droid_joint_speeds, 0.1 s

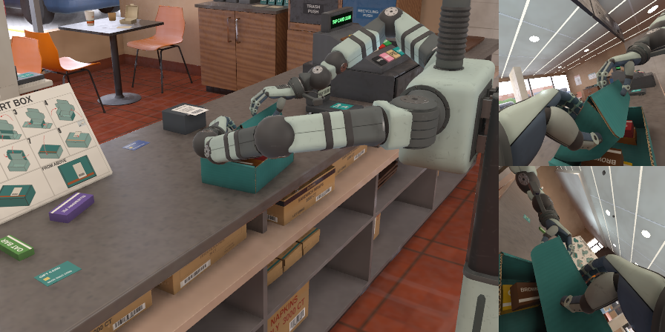R joints 119 35 50 112 -1 22 -67, 563 -10 1122, 40 35 -85, 60 60 53, 41, tips 16 11 105, 17 64 106, 3 63 106, -10 58 102. L joints 91 46 64 77 -19 -40 -54, 585 103 1095, -10 -79 -61, -66 51 -55, 47, tips 12 -9 104, 17 -69 105, 3 -67 105, -10 -66 102. Torso joints 816. Base. Camera -223 1405 1654, 47 -79 -39, -87 -50 -2

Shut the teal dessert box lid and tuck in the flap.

[-0.10, 0.06, -0.03, 0.04, -0.22, 0.04, -0.19, 0.54, 0.000, 0.000, 0.000, 0.000, 0.000, 0.000, 0.000, 0.000, 0.000, 0.000, 0.000, 0.000, 0.09, 0.07, -0.06, -0.43, 0.03, -0.65, 0.04, 0.44, 0.000, -0.011, 0.000, 0.000, 0.000, 0.000, 0.000, 0.000, 0.000, 0.000, 0.000, 0.000, 0.000, 0.000, 0.000, 0.00]
